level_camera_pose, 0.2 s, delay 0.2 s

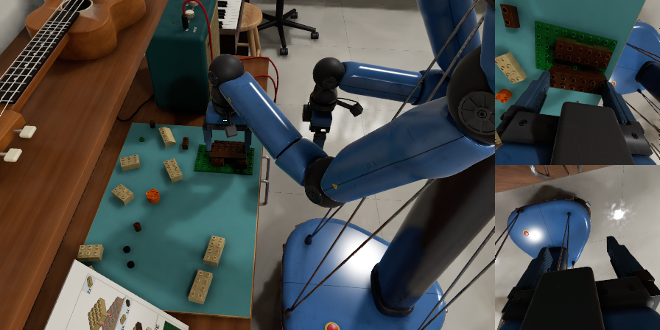R 200 769 761, 0 100 0, 8 0 100, 94. L -41 714 685, -1 100 0, 100 0 -5, 88. Base. Camera 1510, 1 76 65, 100 -1 0
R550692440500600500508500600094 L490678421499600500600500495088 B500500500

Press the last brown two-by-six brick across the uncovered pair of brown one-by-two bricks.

L490679422500600500600501492078
